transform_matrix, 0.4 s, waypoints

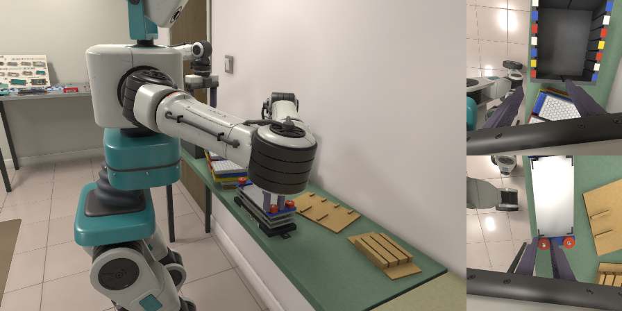R 341 -245 86, 0 0 -100, 99 -11 0, 27. L 300 335 176, 0 0 -100, 94 35 0, 91. Base. Camera 2 -863 500, 32 87 -37, 94 -33 2
right matrix: 0.106 0.994 -0.004 0.341 0.994 -0.106 -0.004 -0.245 -0.005 -0.004 -1.000 0.086; gripper: 0.027
left matrix: -0.351 0.936 -0.002 0.300 0.936 0.351 0.004 0.335 0.004 -0.001 -1.000 0.176; gripper: 0.091
base: 0.000 0.000 0.000

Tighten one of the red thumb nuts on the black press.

right matrix: 0.051 0.999 -0.004 0.341 0.999 -0.051 -0.001 -0.245 -0.002 -0.004 -1.000 0.085; gripper: 0.014
left matrix: -0.352 0.936 -0.002 0.301 0.936 0.352 0.003 0.335 0.003 -0.001 -1.000 0.176
